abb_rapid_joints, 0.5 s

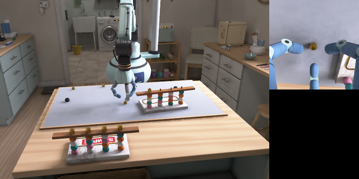R joints 19 44 83 2 49 -76, 553 -188 40, 1 0 -100, 55 83 0, 44, tips 0 -31 133, 26 15 132, -26 15 132. Torso joints 317. Base. Camera 1562 -448 516, -88 27 -38, 30 95 -1
MoveAbsJ [18.6,43.8,82.7,1.8,48.9,-76.2], vmax, fine, tool0;
g_MoveTo 44.2;
Set_thumb [0.0,-30.6,133.0];
Set_index [25.9,14.9,132.1];
Set_middle [-25.8,15.1,132.3];
Set_torso [317.0];
Set_base [0.0,0.0,0.0];

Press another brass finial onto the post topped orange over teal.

MoveAbsJ [18.6,46.2,83.0,1.9,46.2,-76.2], vmax, fine, tool0;
Set_thumb [0.0,-30.5,133.0];
Set_index [26.1,14.9,132.0];
Set_middle [-25.9,15.1,132.3];
Set_base [0.0,0.2,0.0];
